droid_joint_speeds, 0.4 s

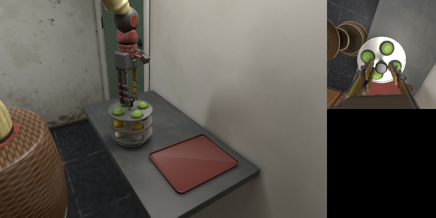R joints -2 3 37 105 -1 35 -102, 494 18 955, 0 -1 -100, 97 26 -1, 44. Torso joints 248. Base. Camera 87 -620 1323, 59 64 -49, 75 -66 4

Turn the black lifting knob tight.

[0.00, 0.01, -0.01, 0.00, 0.01, 0.01, -2.09, 0.66, 0.000, 0.000, 0.000, 0.000]
